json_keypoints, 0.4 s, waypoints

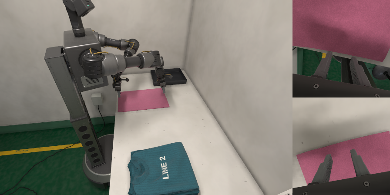R 615 -31 83, 19 -6 -98, -29 -96 0, 41. L 232 84 83, -3 1 -100, -29 -96 0, 41. Base. Camera 42 -1000 875, 30 73 -61, 92 -40 -3
{"right": {"points": [591.5, -24.4, 200.2, 623.8, -2.0, 82.7, 605.8, -60.5, 82.6]}, "left": {"points": [236.1, 83.2, 203.4, 223.5, 55.2, 83.5, 240.9, 113.3, 83.4]}, "base": [0.0, 0.0, 0.000]}

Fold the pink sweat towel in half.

{"right": {"points": [588.4, -20.8, 135.1, 621.2, 1.1, 17.7, 603.2, -57.5, 17.7]}, "left": {"points": [233.8, 83.8, 136.9, 221.2, 55.7, 17.0, 238.6, 113.8, 16.9]}}
